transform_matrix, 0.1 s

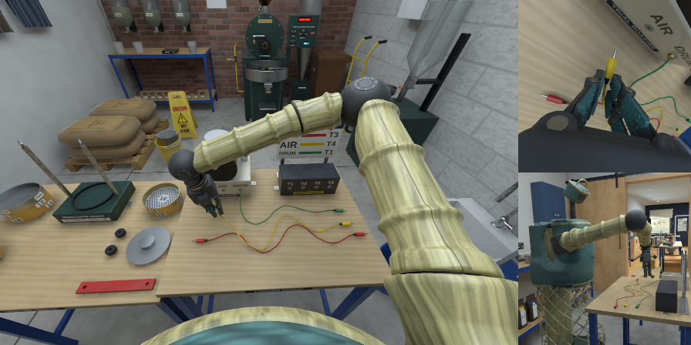R 594 105 72, 10 -22 -97, 23 -94 24, 13. Base. Camera 134 -8 635, 75 -7 -66, -10 -100 0
matrix: 0.968 0.231 0.103 0.594 0.249 -0.943 -0.222 0.105 0.046 0.241 -0.970 0.072; gripper: 0.013
base: 0.000 0.000 0.000

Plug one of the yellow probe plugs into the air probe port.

matrix: 0.996 0.031 0.084 0.601 0.053 -0.962 -0.269 0.097 0.073 0.273 -0.959 0.072; gripper: 0.000
